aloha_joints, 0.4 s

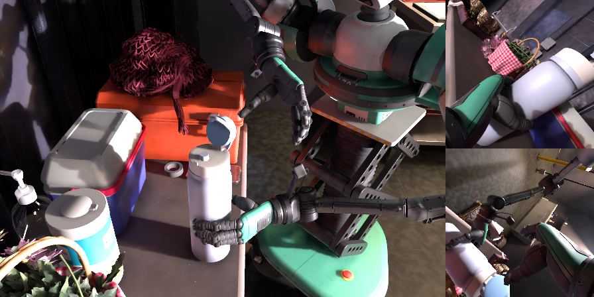R joints 146 39 -121 124 -88 18 120, 491 48 294, 84 31 -43, -47 82 -33, 96, tips 16 -13 123, 21 106 124, 4 107 126, -12 107 122, -28 103 103. L joints 63 40 -84 98 128 40 23, 625 11 123, 50 -86 0, -86 -50 -3, 79, tips 17 1 124, 21 -94 125, 5 -93 126, -12 -94 122, -27 -96 107. Torso joints 179. Camera 956 438 661, -54 -62 -58, -75 66 0
[1.104, 0.703, -1.462, 1.710, 2.242, 0.699, 0.398, 0.82, 0.017, 0.001, 0.124, 0.021, -0.094, 0.125, 0.005, -0.093, 0.126, -0.012, -0.094, 0.122, -0.027, -0.096, 0.107, 2.556, 0.674, -2.112, 2.165, -1.528, 0.306, 2.094, 1.00, 0.016, -0.013, 0.123, 0.021, 0.106, 0.124, 0.004, 0.107, 0.126, -0.012, 0.107, 0.122, -0.028, 0.103, 0.103, 0.179]

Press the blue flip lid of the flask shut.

[1.098, 0.701, -1.464, 1.707, 2.227, 0.701, 0.405, 0.67, 0.010, -0.045, 0.120, 0.021, -0.068, 0.126, 0.005, -0.080, 0.124, -0.012, -0.086, 0.122, -0.027, -0.092, 0.108, 2.555, 0.675, -2.111, 2.164, -1.525, 0.306, 2.091, 1.00, 0.015, -0.012, 0.123, 0.021, 0.107, 0.124, 0.004, 0.106, 0.126, -0.012, 0.107, 0.122, -0.028, 0.104, 0.102, 0.179]
